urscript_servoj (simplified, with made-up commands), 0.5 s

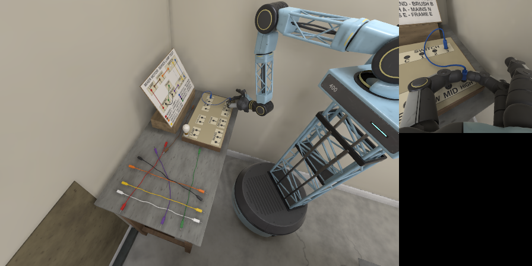R joints 68 91 1 114 -4 -90 85, 307 -540 874, 40 -81 -42, -89 -46 4, 7, tips 0 -18 158, 30 95 176, 0 12 160, -30 95 176. Torso joints 842. Base. Camera 820 333 1732, -20 -58 -79, -96 26 6
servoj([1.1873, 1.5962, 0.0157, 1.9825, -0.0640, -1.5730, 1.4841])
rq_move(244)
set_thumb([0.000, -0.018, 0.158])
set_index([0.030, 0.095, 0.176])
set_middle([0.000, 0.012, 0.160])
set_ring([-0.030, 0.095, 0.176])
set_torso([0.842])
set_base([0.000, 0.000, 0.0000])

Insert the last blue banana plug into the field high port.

servoj([1.1810, 1.5276, 0.0196, 2.0237, -0.0476, -1.4886, 1.4732])
rq_move(231)
set_thumb([0.000, -0.022, 0.157])
set_index([0.030, 0.105, 0.171])
set_middle([0.000, 0.018, 0.160])
set_ring([-0.030, 0.105, 0.171])
